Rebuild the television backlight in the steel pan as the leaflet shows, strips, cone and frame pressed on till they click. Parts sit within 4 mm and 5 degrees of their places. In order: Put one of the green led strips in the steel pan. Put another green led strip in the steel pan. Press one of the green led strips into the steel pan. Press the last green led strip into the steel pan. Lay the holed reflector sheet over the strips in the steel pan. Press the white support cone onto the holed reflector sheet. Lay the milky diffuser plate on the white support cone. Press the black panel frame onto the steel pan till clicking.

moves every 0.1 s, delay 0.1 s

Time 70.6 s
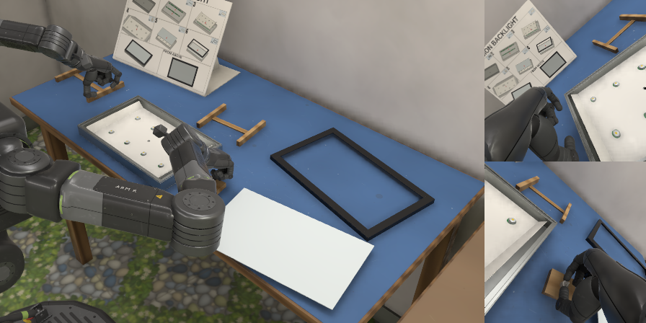C539 R481738526500600500568500574002t517533607i518558609m506543574r490540566l479539560e480679430 L400716598500600500432500427030t516485607i516421608m507457574r490459566l478461560e308670605

Rt501508495i502492494m501500497r500500497l500500497
Rt502510495i502491495
Rt501511495i502490495m500500497r500500497l501500497
Rm500500497r500500497
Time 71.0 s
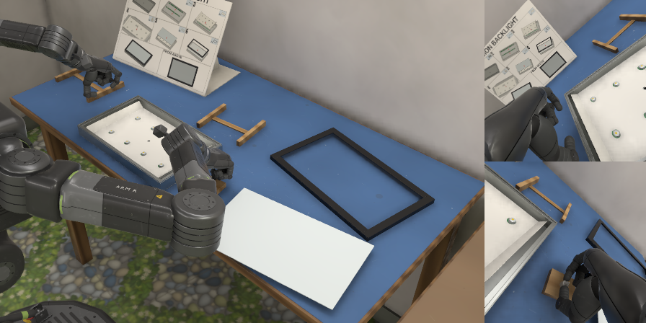C539 R481739526500600500568500574001t518534606i519557607m507543571r490540564l479539557e480679430 L400716598500600500432500427030t516485607i516421608m507457574r490459566l478461560e308670605

Ri501489494m500500497l501501498
Rm500500497r500500497l500500498
hold
Rm500500497r500500497l500500498
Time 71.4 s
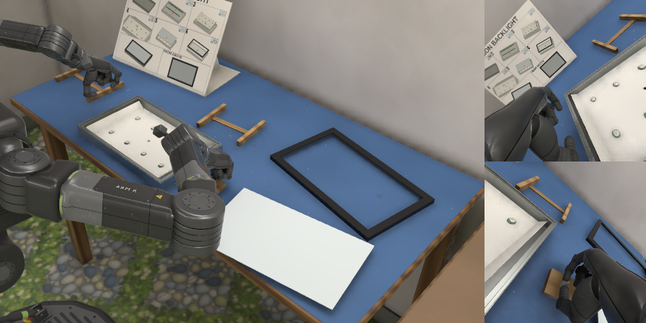C539 R481739526500600500568500574001t518534606i520557608m506543567r490540560l479539554e480679430 L400716598500600500432500427030t516485607i516421608m507457574r490459566l478461560e308670605

R499494500e501494501 L497499502
R499487500m500500497r500501498l500501498 L492499506
R497475502 L484498513
R494462505 L475498522
